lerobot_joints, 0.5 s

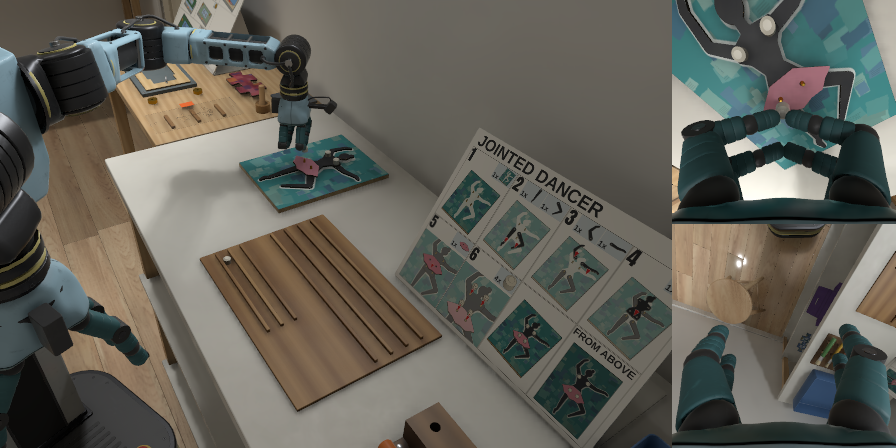R joints 122 10 -112 51 -56 98 128, 562 -91 300, 0 0 -100, 0 100 0, 112, tips 19 -66 131, 19 66 131, -19 66 131, -19 -66 131. L joints 104 127 -104 96 -99 88 -90, 186 649 56, 1 0 -100, 50 -87 0, 4, tips 19 9 110, 19 -11 110, -19 -7 108, -19 6 108. Torso joints 643. Base. Camera 918 -184 711, -47 63 -62, 80 61 2
{"right_j1.pos": 121.6, "right_j2.pos": 9.9, "right_j3.pos": -112.4, "right_j4.pos": 51.5, "right_j5.pos": -56.0, "right_j6.pos": 97.7, "right_j7.pos": 127.7, "right_grip.pos": 100, "right_thumb_x.pos": 18.6, "right_thumb_y.pos": -65.8, "right_thumb_z.pos": 131.2, "right_index_x.pos": 18.6, "right_index_y.pos": 65.7, "right_index_z.pos": 131.2, "right_middle_x.pos": -18.6, "right_middle_y.pos": 65.7, "right_middle_z.pos": 131.2, "right_ring_x.pos": -18.6, "right_ring_y.pos": -65.7, "right_ring_z.pos": 131.2, "left_j1.pos": 104.4, "left_j2.pos": 126.9, "left_j3.pos": -103.8, "left_j4.pos": 95.9, "left_j5.pos": -98.6, "left_j6.pos": 88.3, "left_j7.pos": -89.8, "left_grip.pos": 3, "left_thumb_x.pos": 18.5, "left_thumb_y.pos": 8.7, "left_thumb_z.pos": 109.6, "left_index_x.pos": 18.6, "left_index_y.pos": -11.2, "left_index_z.pos": 109.7, "left_middle_x.pos": -18.6, "left_middle_y.pos": -6.5, "left_middle_z.pos": 107.7, "left_ring_x.pos": -18.6, "left_ring_y.pos": 6.5, "left_ring_z.pos": 107.5, "t1.pos": 642.6, "forward.pos": 0.0, "left.pos": 0.0, "turn_left.pos": 0.0}

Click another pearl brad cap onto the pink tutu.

{"right_j1.pos": 121.6, "right_j2.pos": 9.9, "right_j3.pos": -112.4, "right_j4.pos": 51.6, "right_j5.pos": -56.0, "right_j6.pos": 97.6, "right_j7.pos": 127.7, "right_grip.pos": 100, "right_thumb_x.pos": 18.6, "right_thumb_y.pos": -65.8, "right_thumb_z.pos": 131.2, "right_index_x.pos": 18.6, "right_index_y.pos": 65.7, "right_index_z.pos": 131.2, "right_middle_x.pos": -18.6, "right_middle_y.pos": 65.7, "right_middle_z.pos": 131.2, "right_ring_x.pos": -18.6, "right_ring_y.pos": -65.7, "right_ring_z.pos": 131.2, "left_j1.pos": 104.1, "left_j2.pos": 126.8, "left_j3.pos": -106.1, "left_j4.pos": 95.1, "left_j5.pos": -98.9, "left_j6.pos": 85.8, "left_j7.pos": -90.2, "left_grip.pos": 0, "left_thumb_x.pos": 18.5, "left_thumb_y.pos": 5.5, "left_thumb_z.pos": 107.6, "left_index_x.pos": 18.6, "left_index_y.pos": -5.9, "left_index_z.pos": 106.6, "left_middle_x.pos": -18.6, "left_middle_y.pos": -5.0, "left_middle_z.pos": 106.5, "left_ring_x.pos": -18.6, "left_ring_y.pos": 4.9, "left_ring_z.pos": 106.3, "t1.pos": 642.6, "forward.pos": 0.0, "left.pos": 0.1, "turn_left.pos": 0.0}
